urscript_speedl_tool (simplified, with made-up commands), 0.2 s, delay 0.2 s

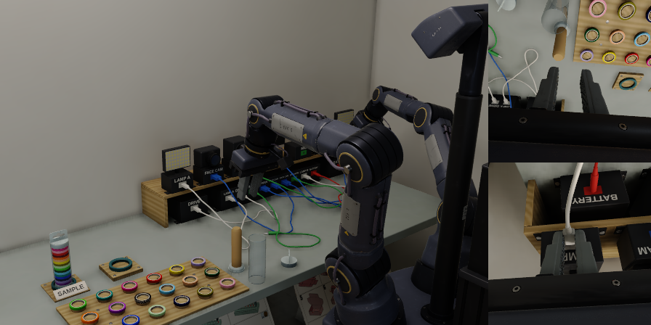R 403 655 2095, -35 82 45, -79 -1 -61, 12. L 11 545 1321, -18 95 25, -80 0 -61, 25. Base. Camera 1593, 0 34 94, 100 0 0

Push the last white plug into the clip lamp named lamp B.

right: speedl(in_tool([-0.019, -0.001, 0.011, 0.00, 0.00, 0.00]), a=5)
right: rq_move(255)
left: speedl(in_tool([0.003, 0.001, -0.002, 0.00, 0.00, 0.00]), a=5)
left: rq_move(197)
set_base([-0.001, 0.000, 0.00])
